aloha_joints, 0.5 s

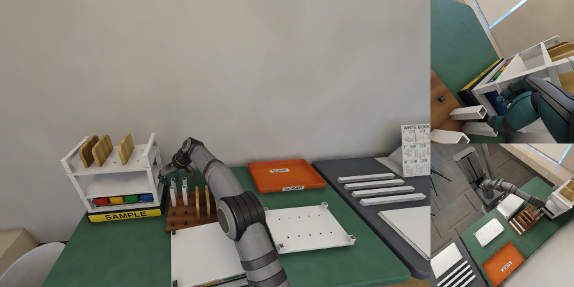R joints -16 50 5 48 32 61 -88, 605 270 915, 26 0 -97, -1 100 0, 27, tips 13 20 104, 18 59 106, 3 60 106. Torso joints 444. Base. Camera 29 148 1439, 85 -10 -52, -12 -99 0
[-0.271, 0.874, 0.084, 0.832, 0.554, 1.059, -1.538, 0.34, 0.013, 0.020, 0.104, 0.018, 0.059, 0.106, 0.003, 0.060, 0.106, 0.444, 0.000, 0.000, 0.000]

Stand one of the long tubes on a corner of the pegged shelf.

[-0.257, 0.896, 0.107, 0.945, 0.569, 0.944, -1.610, 0.34, 0.013, 0.020, 0.104, 0.018, 0.059, 0.106, 0.003, 0.059, 0.106, 0.444, 0.000, 0.000, 0.000]
